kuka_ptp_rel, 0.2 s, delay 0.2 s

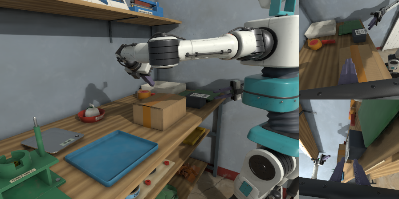R joints 20 60 -54 99 -18 35 -27, 448 -122 77, 37 92 -15, -6 -14 -99, 30. L joints 73 82 -74 88 134 -67 109, 489 351 208, 30 -71 -64, -92 -40 0, 0. Torso joints 391. Base. Camera -329 864 400, 82 -50 -28, -52 -85 -3

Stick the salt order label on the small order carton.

R: PTP_REL {A1 2.39, A2 -2.66, A3 -1.99, A4 -0.42, A5 -1.87, A6 -2.38, A7 1.84}
L: PTP_REL {A1 0.01, A2 0.05, A3 0.01, A4 0.09, A5 -0.01, A6 0.03, A7 0.03}
